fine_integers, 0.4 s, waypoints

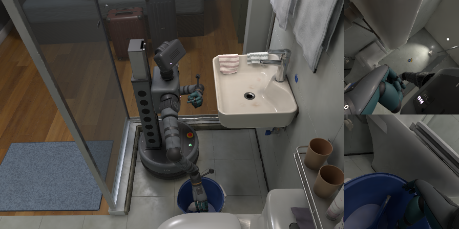R 233 -508 262, 3 -9 -100, 27 -96 9, 96, tips 3 -8 123, 21 105 124, 4 106 126, -13 101 122, -28 86 109. L 165 -52 661, -74 -65 16, -67 70 -23, 0, tips 21 -44 81, 17 -50 124, 6 -43 75, -10 -40 66, -22 -39 59. Camera 200 -1310 1903, -8 68 -73, 100 3 -8
23313,-50805,26244,30238,4177,234,9600,288,-764,12276,2087,10550,12428,356,10589,12553,-1282,10078,12166,-2785,8565,10926,16543,-5173,66054,3532,-14116,7880,0,2122,-4397,8073,1698,-5000,12362,595,-4338,7479,-1026,-3980,6594,-2216,-3906,5937

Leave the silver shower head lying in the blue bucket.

23018,-49269,35372,31559,4335,-76,9546,285,-773,12287,2036,10557,12438,350,10585,12557,-1273,10011,12142,-2781,8562,10928,16555,-5173,66054,3539,-14124,7880,0,2163,-4371,8060,1513,-4977,12344,619,-4346,7536,-1021,-3981,6666,-2212,-3910,5936
